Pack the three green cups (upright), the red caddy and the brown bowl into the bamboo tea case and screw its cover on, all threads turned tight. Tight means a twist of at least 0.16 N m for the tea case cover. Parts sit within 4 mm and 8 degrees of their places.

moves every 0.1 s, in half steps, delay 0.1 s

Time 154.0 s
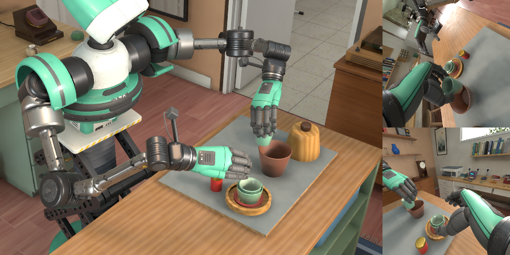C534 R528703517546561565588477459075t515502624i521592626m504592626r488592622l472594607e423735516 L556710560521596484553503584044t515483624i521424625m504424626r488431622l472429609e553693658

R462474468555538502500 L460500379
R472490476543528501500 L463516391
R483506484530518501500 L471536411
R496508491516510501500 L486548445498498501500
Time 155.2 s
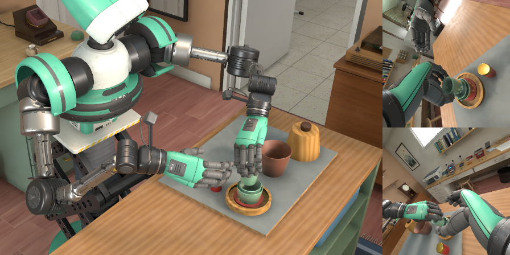C534 R520698511565534568573500431075t515502624i521592626m504592626r488592622l472594607e415740519 L546719532521596483553504585044t515483624i521424625m504424626r488431622l472429609e552697637

Rt500489500i500508500m500511500r500510500l500509496 L511546495
Ri500507499r500508500l500506497 L506538495
Ri500504499 L503532496
Rt500499500l500501500 L505522497
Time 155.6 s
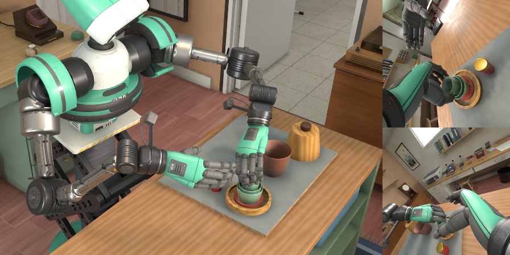C534 R520698511564534568573500431096t515491624i521602625m504603626r488603622l472602603e415741519 L547728531522596482553504585044t515483624i521424625m504424626r488431622l472429609e552700638

L505514497
hold
L503502496
hold
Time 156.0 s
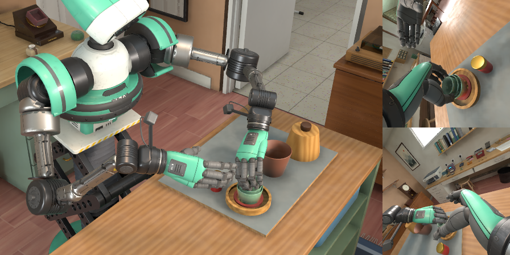C534 R520698511564534568573500431096t515490624i521603625m504603626r488604622l472601604e415741519 L547730532522596482553504585044t514483624i521424625m504424626r488431622l472429609e552701638

hold
hold
L504502494
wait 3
Lt500493499i500505499m500503499
Lt500501500i500501500m500501500
Li500499500m500499500r500499500l500499500
Lt500501500i500498500m500498500r500498500l500498500
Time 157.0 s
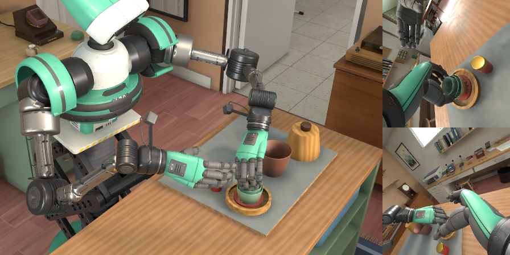C534 R520698511564534568573500431096t515490624i521603625m504603626r488604622l472601604e415741519 L547730531522596482553504585046t514485624i521423625m504424626r488431622l472429609e552701638

Lt500501500i500497500m500497500r500497500l500497500
Lt500502500i500497500m500497500r500496500l500496500
Lt500508500i500492500m500492500r500487500l500487500
Lt501508500i500492500m500491500r500486500l500485500
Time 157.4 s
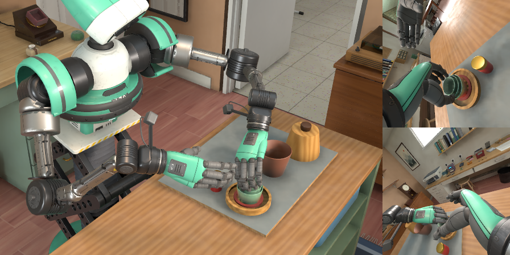C534 R520698511564534568573500431096t515490624i521603625m504603626r488604622l472601604e415741519 L547730531522596482553504585054t514488624i521418625m504419626r488425622l472422610e552701638

Li500495500m500494499r500488500
hold
hold
hold
L501490497500502500500
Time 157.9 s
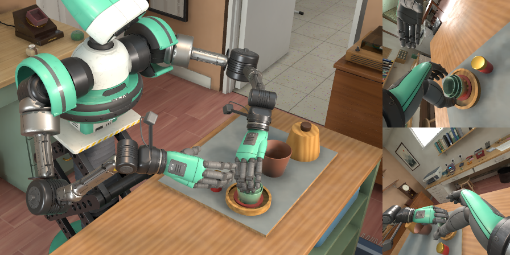C534 R520698511564534568573500431096t515490624i521603625m504603626r488604622l472601604e415741519 L547730531522596482553504585066t515494624i521413625m504413625r488413622l472411609e552701638

L496464500500504500500t500499500
L474460515500508500500
L437478536498510501500
L419502547498512501500e506490566
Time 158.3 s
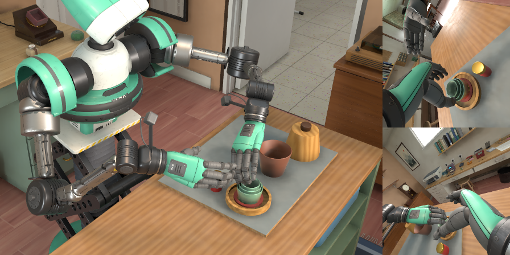C534 R520698511564534568573500431096t515490624i521603625m504603626r488604622l472601604e415741519 L540723535521596480557505582065t515493624i521413625m504413625r488413622l472411609e553699641

L420514546501512502500e504490558
L439522535501508502500
L462528521501506502500
L482522509
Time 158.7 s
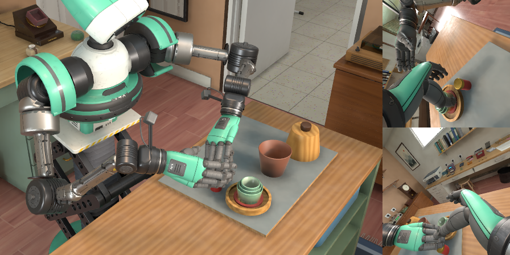C534 R520698511564534568573500431096t515490624i521603625m504603626r488604622l472601604e415740519 L526727544520596478562505578065t515493624i521413625m504413625r488413622l472411609e553700648

L494514501501502502500
hold
hold
hold
L503516496t500495500i500505500m500505500r500504500l500504500
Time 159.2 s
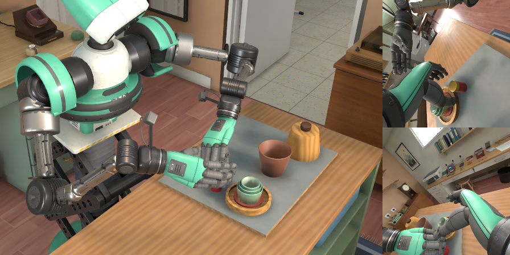C534 R520698511564534568573500431096t515490624i521603625m504603626r488604622l472601604e415740519 L525728544519596479563505578065t515493624i521413625m504413625r488413622l472411609e553700649

L503530496l500510500
L503532496t500495500i500505500m500505500r500505500l500506500
L504524496t500496500i500505500m500505500r500505500l500503499
L503514496t500496500i500505500m500505500r500505500l500501500
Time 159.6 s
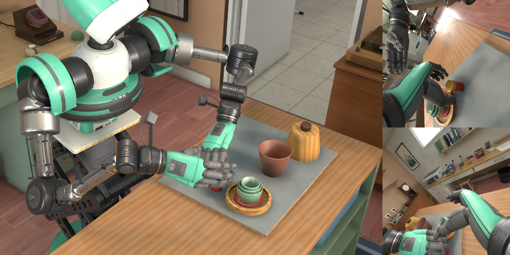C534 R520698511564534568573500431096t515490624i521603625m504603626r488604622l472601604e415740519 L525733544519596479563505578055t515488624i521419625m504418625r488418622l473419609e553703649

Lt500496500
Lt500497500m500501500
Lt500499500
Lt500497500i500502500m500501500r500505500l500505500
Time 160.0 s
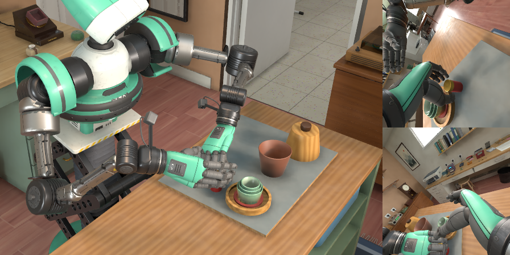C534 R520698511564534568573500431096t515490624i521603625m504603626r488604622l472601604e415740519 L525734544519596479563505578046t515484624i521423625m504422625r488422622l473420609e552703649

Lt500498500m500502500r500503500l500501500
Lt500495500i500505500m500505500r500506500l500504500
Li500505500r500506500l500504500
Lt499496500i500505500m500504500l500504500
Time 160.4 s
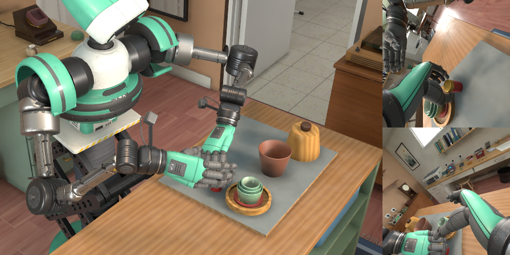C534 R520698511564534568573500431096t515490624i521603625m504603626r488604622l472601604e415740519 L525734544519596479563505578038t516480624i521428625m504427625r488428622l473425609e552703650

Lt499496500i500505500m500504500r500506500l500504500
Lt500496500i500505500m500504500r500506500l500504500
Lt500495500i500505500m500504500r500506500l500504500
Lt501500500i500501500m500504500r500506500l500505500
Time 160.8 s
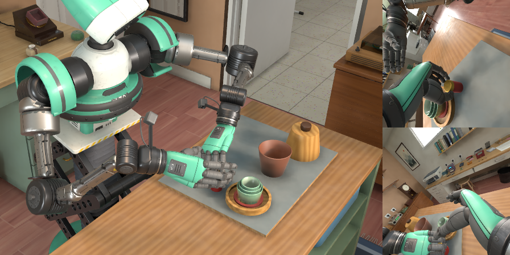C534 R520698511564534568573500431096t515490624i521603625m504603626r488604622l472601604e415740519 L525734544519596479563505578030t515477625i521432626m504431625r488435622l473430609e552703649

Lm500504501r500506500l500505500
Lt500500499m500505500r500506500l500505500
Lt500496499i500503499m500500499r500499499
Lt500490498i500505499m500500499
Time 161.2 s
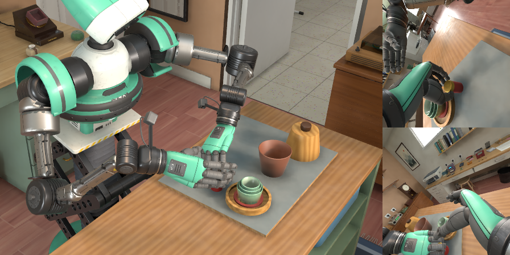C534 R520698511564534568573500431096t515490624i521603625m504603626r488604622l472601604e415740519 L525734544519596479563505578030t515478624i521432626m504434626r488442622l473436609e552703649

Lt501485497i500507498m500501499r500497500
L504498496t501488498i500506499
L504478496500498500500t501490498m500503499
L510452493500496500500i499507499
